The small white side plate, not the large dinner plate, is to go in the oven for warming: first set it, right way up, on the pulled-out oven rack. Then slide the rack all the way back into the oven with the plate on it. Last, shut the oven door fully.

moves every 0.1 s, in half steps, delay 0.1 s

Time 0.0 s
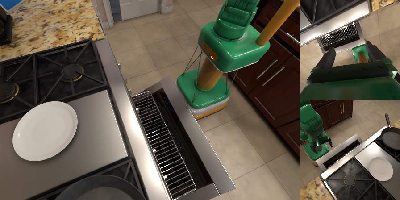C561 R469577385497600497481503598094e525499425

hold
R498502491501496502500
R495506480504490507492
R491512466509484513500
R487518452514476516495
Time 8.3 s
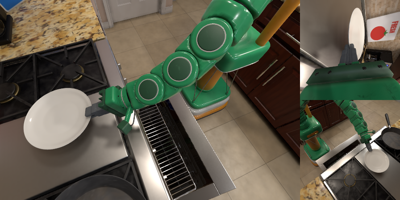C561 R454603298410543491457410496003e551533340

R608492516499520502500e591482478
R605494519502520501500e587486481
R603496517502518501500e584488482
R603496517499518502500e581488486
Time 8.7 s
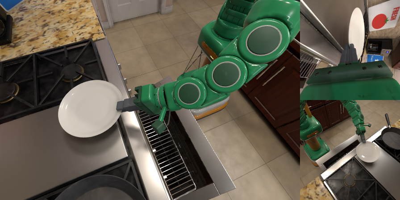C561 R477602302410544506456410503003e570529336

R603496517499518502500e579490487
R603496519501520502500e575492486
R603496519501520502500e572492487
R603496519501518502500e572494489
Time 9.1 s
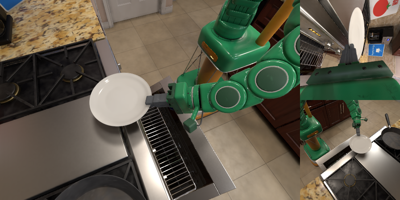C561 R499602307412544518457410510003e586526334

R596500519501518502500e567498490
R591506518501518502500e560504488
R582514517501516502500e554510486
R575524515501514502500e548518485
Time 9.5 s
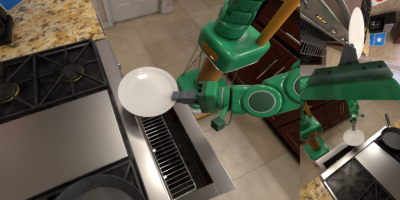C561 R520603311415544530459410516003e600525332

R565534514501512502500e541524480
R557544510501510502500e535532479
R551554510501510502500e530540475
R543562510501508502500e527548472
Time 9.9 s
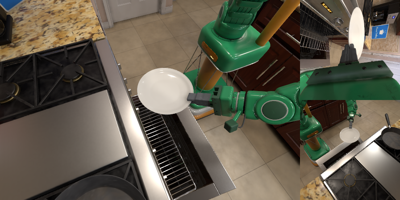C561 R533611314418544537461410519003e608529328

R533570509501506502500e520554473
R525576507501506502500e515560471
R517588505e509570467
R510596503e504578466
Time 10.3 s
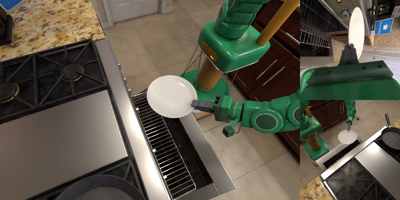C561 R540628316420544542462410521003e612540322

R504600501e501584469
R501604502e499590468
R498604501e494590471
R495604503500498500500e490592476
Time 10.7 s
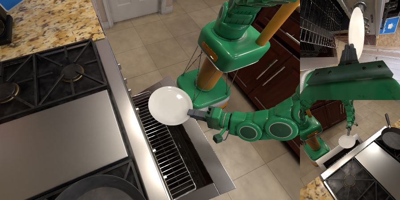C561 R541650316420543542462410521003e612559314

R491604504
R486602506499496502500
R481602507499492502500
R478600510500492500500
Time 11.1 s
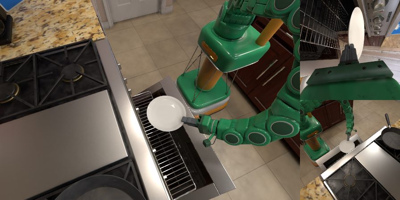C561 R538673317419544539461410520003e609579310

R474598511502490501500
R469594514501490502500
R464596517501488502500
R460594518499486502500
